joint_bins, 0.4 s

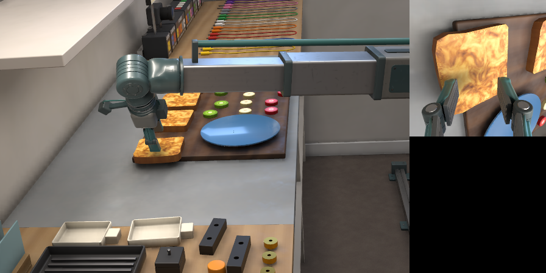R joints -14 96 173 193 -33 -102 8, 850 72 922, 1 -54 -84, 1 -84 54, 45. Torso joints 535. Base. Camera 446 1508 1538, 18 -90 -39, -98 -15 -10

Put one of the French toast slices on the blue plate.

111 116 135 135 73 115 135 120 128 128 128 128
